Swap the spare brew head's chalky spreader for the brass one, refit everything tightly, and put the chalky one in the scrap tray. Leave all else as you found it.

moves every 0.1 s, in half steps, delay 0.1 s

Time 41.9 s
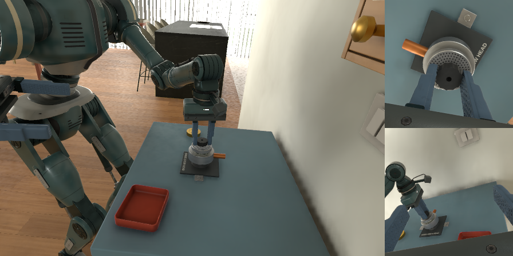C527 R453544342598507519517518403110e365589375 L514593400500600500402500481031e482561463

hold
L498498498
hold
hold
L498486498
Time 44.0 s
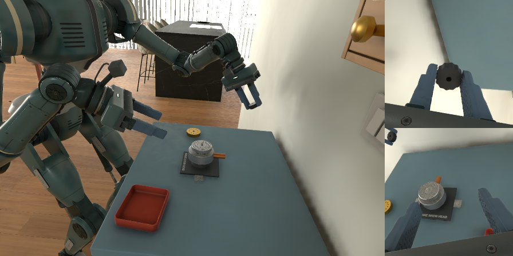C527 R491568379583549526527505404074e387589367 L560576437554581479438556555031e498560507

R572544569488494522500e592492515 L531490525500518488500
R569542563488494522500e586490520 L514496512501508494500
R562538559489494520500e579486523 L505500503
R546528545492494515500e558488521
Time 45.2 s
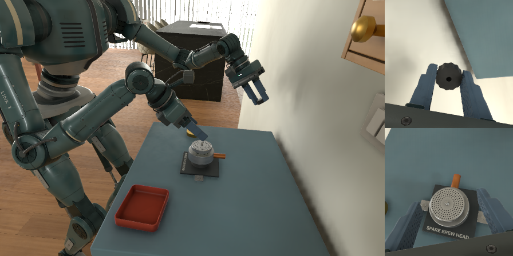C527 R512581399568569524534500406071e416586374 L566574442558577472450560562031e497559516

R517532515
R519540519
R515542516
R508538509
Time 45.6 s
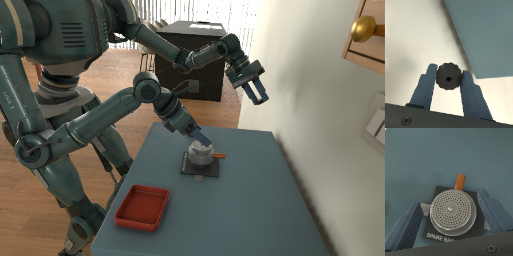C527 R516588403568569524534500406071e416587376 L566574442558577472450560562031e497559516

R502532502
R502526500
R500516500
hold
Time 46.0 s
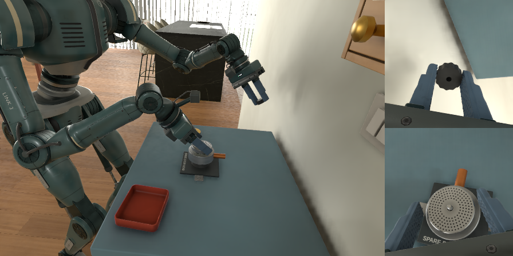C527 R517595403568569524534500406071e414588377 L566574442558577472450560562031e497559516

hold
R500500500500500500483
hold
hold
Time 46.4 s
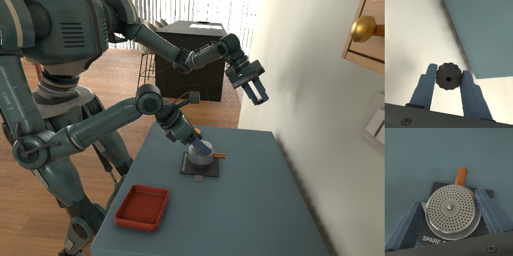C527 R517595404568569524534500406063e413588377 L566574442558577472450560562031e497559516

hold
R500496500
R500486500500500500494
R500472500
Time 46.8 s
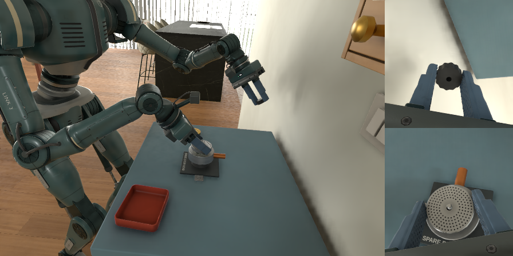C527 R517594403568569524534500406059e413588377 L566574442558577472450560562031e497559516

R500466500
R500470500
R500482500
hold
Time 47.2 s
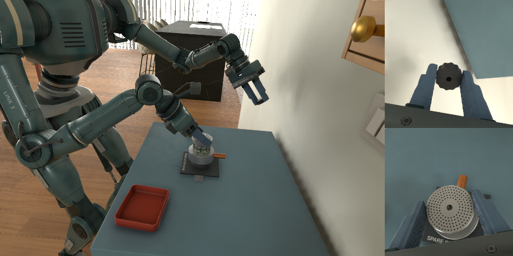C527 R517588403568569524534500406059e416587376 L566574442558577472450560562031e497559516

hold
hold
R485500496e487506504
R466500491e471512499
R442500483
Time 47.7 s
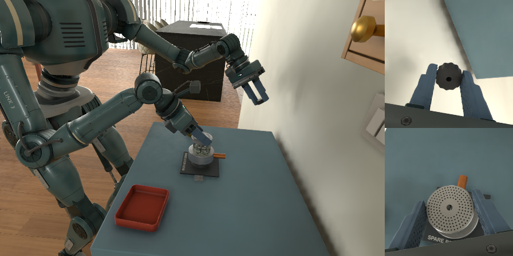C527 R516588403568569524534500406059e415587376 L566574442558577472450560562031e497559516

R423502476
R410502472
R404508473
R415530476
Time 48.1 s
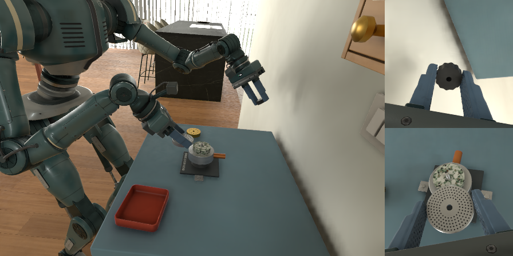C527 R500588399568569524534500406059e402590372 L566574442558577472450560562031e497559516

R432556481e400504498
R462576488e421504511
R485580494e448504515
R496566499e469502511
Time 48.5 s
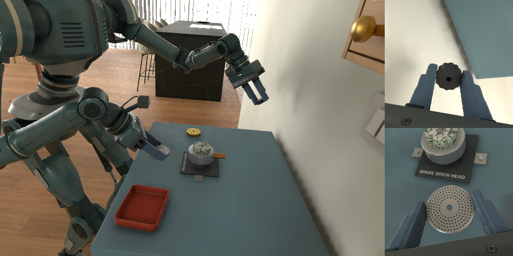C527 R486598394568569524533500406059e382591371 L566574442558577472450560562031e497559516

R500542500e485502509
R500520500
hold
hold
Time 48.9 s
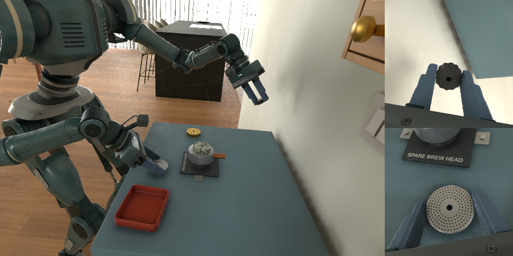C527 R486608394568569524533500406059e378591373 L566574442558577472450560562031e497559516

hold
R500502500
R500506500
R500510500
R500510500
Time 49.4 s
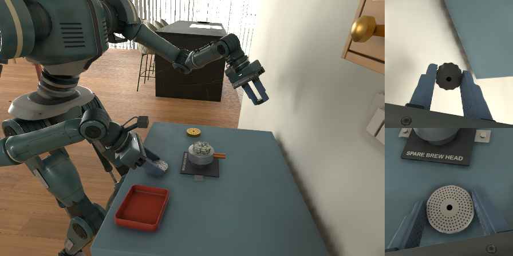C527 R486609394568569524533500406059e377591373 L566574442558577472450560562031e497559516

R500500500
hold
hold
hold
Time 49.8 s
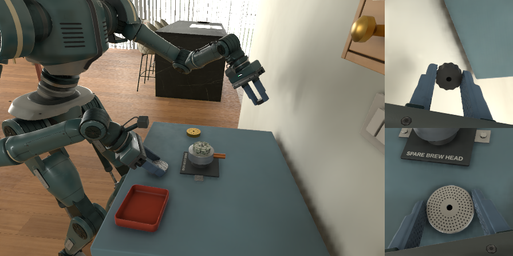C527 R486609394568569524533500406059e377591373 L566574442558577472450560562031e497559516

hold
hold
R500500500500498500511
hold
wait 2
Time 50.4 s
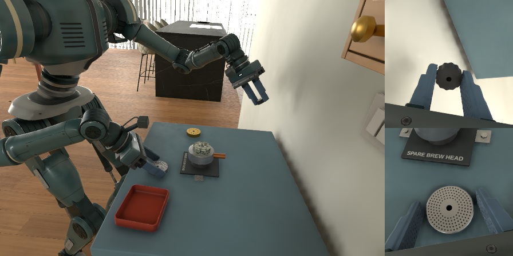C527 R486609394568569525534500406070e378591372 L566574442558577472450560562031e497559516

R500494500
R500480500
R502462500
R507446503497500505500
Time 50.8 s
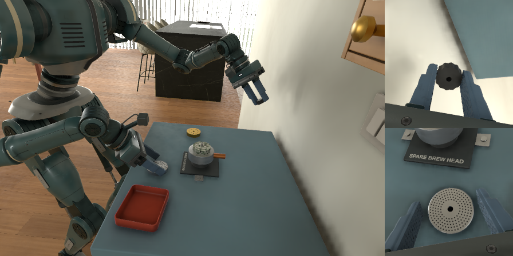C527 R486606394568569525534500406070e378591372 L566574442558577472450560562031e497559516

R519440507494498513496
R538448512488494526500
R553466513484492537500
R560476516481490542500e658448476
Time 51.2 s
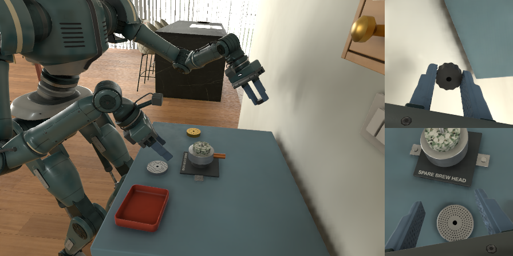C527 R492595396557579522537499407066e394590369 L566574442558577472450560562031e497559516

R560482516481490544500e649424471
R559482514479490544500e643408480
R559482514479490542500e631402496
R559482514481490542500e620396512
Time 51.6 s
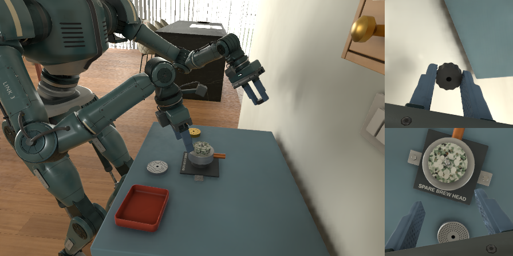C527 R504592400526596512546498411066e426575365 L566574442558577472450560562031e497559516

R553482513482492537500e602398526
R540484510486494527500e571418527
R525488504493496517500e542444519
Re517476507
